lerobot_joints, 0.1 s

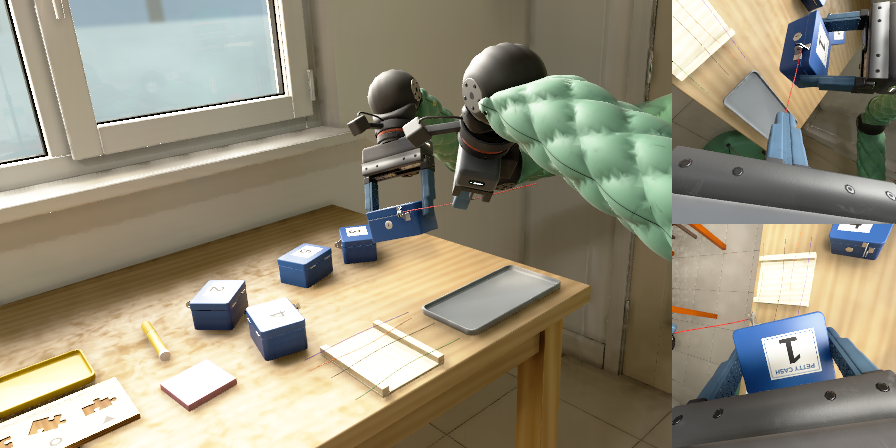R joints 71 10 -57 93 -94 88 5, 746 222 163, -10 55 -83, 93 -25 -28, 90. L joints 66 72 -48 125 -76 73 53, 644 297 213, 26 -56 -79, -6 -82 56, 0. Torso joints 496. Camera 590 1049 448, 29 -90 -33, -96 -27 -9
{"right_j1.pos": 71.5, "right_j2.pos": 10.1, "right_j3.pos": -57.0, "right_j4.pos": 92.6, "right_j5.pos": -94.5, "right_j6.pos": 88.1, "right_j7.pos": 5.1, "right_grip.pos": 81, "left_j1.pos": 66.1, "left_j2.pos": 72.1, "left_j3.pos": -47.7, "left_j4.pos": 125.0, "left_j5.pos": -76.4, "left_j6.pos": 72.8, "left_j7.pos": 52.7, "left_grip.pos": 0, "t1.pos": 495.6}

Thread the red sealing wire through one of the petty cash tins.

{"right_j1.pos": 71.5, "right_j2.pos": 10.2, "right_j3.pos": -57.0, "right_j4.pos": 92.6, "right_j5.pos": -94.4, "right_j6.pos": 88.1, "right_j7.pos": 5.1, "right_grip.pos": 73, "left_j1.pos": 65.9, "left_j2.pos": 72.2, "left_j3.pos": -47.7, "left_j4.pos": 124.8, "left_j5.pos": -76.4, "left_j6.pos": 72.7, "left_j7.pos": 52.4, "left_grip.pos": 0, "t1.pos": 495.7}
